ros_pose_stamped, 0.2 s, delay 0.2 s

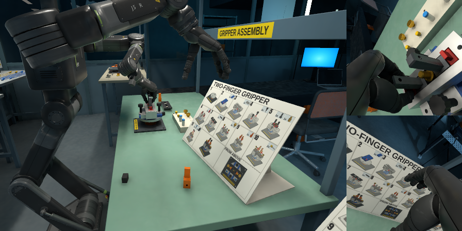R 510 -419 329, 0 0 -100, 100 0 0, 96, tips 15 -12 123, 21 106 124, 4 106 125, -13 107 122, -28 104 102. L 380 44 120, -2 35 -94, -100 1 2, 2, tips 15 -35 124, 16 -59 125, 7 -45 62, -10 -43 56, -22 -42 51. Base. Camera 296 -995 429, 19 92 -35, 98 -20 0
right_pose: {position: {x: 0.5104, y: -0.4195, z: 0.3292}, orientation: {x: 0.707, y: 0.707, z: 0.001, w: 0.000}}
right_gripper: {position: 0.0960}
right_thumb: {thumb_x: 0.0150, thumb_y: -0.0120, thumb_z: 0.1231}
right_index: {index_x: 0.0211, index_y: 0.1057, index_z: 0.1242}
right_middle: {middle_x: 0.0040, middle_y: 0.1062, middle_z: 0.1253}
right_ring: {ring_x: -0.0125, ring_y: 0.1067, ring_z: 0.1216}
right_little: {little_x: -0.0281, little_y: 0.1044, little_z: 0.1022}
left_pose: {position: {x: 0.3804, y: 0.0442, z: 0.1201}, orientation: {x: -0.692, y: 0.699, z: 0.134, w: 0.118}}
left_gripper: {position: 0.0022}
left_thumb: {thumb_x: 0.0155, thumb_y: -0.0346, thumb_z: 0.1242}
left_index: {index_x: 0.0162, index_y: -0.0588, index_z: 0.1249}
left_middle: {middle_x: 0.0067, middle_y: -0.0449, middle_z: 0.0625}
left_ring: {ring_x: -0.0103, ring_y: -0.0431, ring_z: 0.0560}
left_little: {little_x: -0.0220, little_y: -0.0419, little_z: 0.0510}
base: {forward: 0.0000, left: 0.0000, turn_left: 0.000}

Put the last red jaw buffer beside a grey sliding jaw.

right_pose: {position: {x: 0.5105, y: -0.4195, z: 0.3291}, orientation: {x: 0.707, y: 0.707, z: 0.001, w: 0.000}}
right_thumb: {thumb_x: 0.0149, thumb_y: -0.0119, thumb_z: 0.1231}
left_pose: {position: {x: 0.3805, y: 0.0447, z: 0.1171}, orientation: {x: -0.691, y: 0.701, z: 0.132, w: 0.117}}
left_gripper: {position: 0.0000}
left_thumb: {thumb_x: 0.0159, thumb_y: -0.0401, thumb_z: 0.1227}
left_index: {index_x: 0.0167, index_y: -0.0543, index_z: 0.1234}
left_middle: {middle_x: 0.0066, middle_y: -0.0449, middle_z: 0.0626}
left_ring: {ring_x: -0.0106, ring_y: -0.0426, ring_z: 0.0555}
left_little: {little_x: -0.0214, little_y: -0.0411, little_z: 0.0512}
